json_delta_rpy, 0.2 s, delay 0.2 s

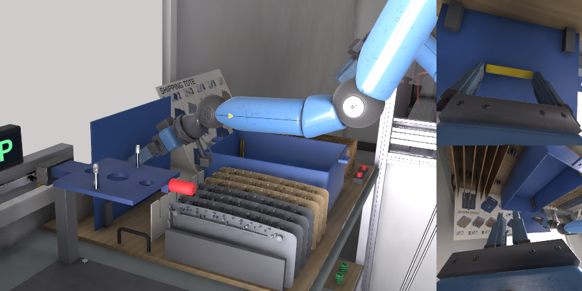R 543 -129 309, 32 58 -75, -88 48 0, 16. L 644 474 151, 72 35 -60, -43 90 0, 94. Base. Camera -372 1084 549, 74 -61 -30, -63 -78 3

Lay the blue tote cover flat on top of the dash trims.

{"left": {"position": {"x": 0.8, "y": 0.8, "z": -0.4}}}
